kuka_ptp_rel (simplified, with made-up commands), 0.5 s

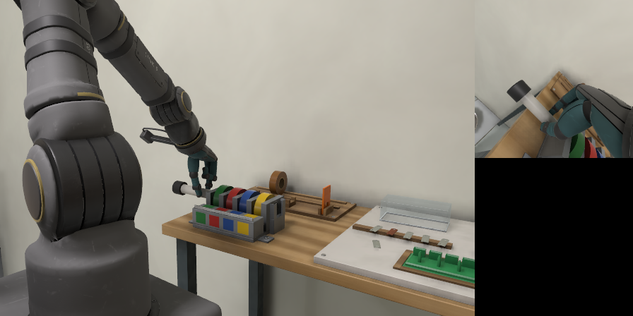R joints -79 25 -53 117 5 14 26, 465 210 45, 0 -1 -100, 100 8 0, 7, tips 13 24 104, 13 51 105, 6 37 53. Torso joints 516. Base. Camera -190 -418 301, 76 62 -20, 63 -77 0

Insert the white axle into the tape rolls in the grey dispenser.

PTP_REL {A1 1.86, A2 -1.79, A3 0.31, A4 1.55, A5 -0.50, A6 -1.02, A7 -1.85}
GRIP(9.2)
SET_thumb({thumb_x -0.8, thumb_y -14.5, thumb_z 4.1})
SET_index({index_x -1.6, index_y 14.1, index_z 4.9})
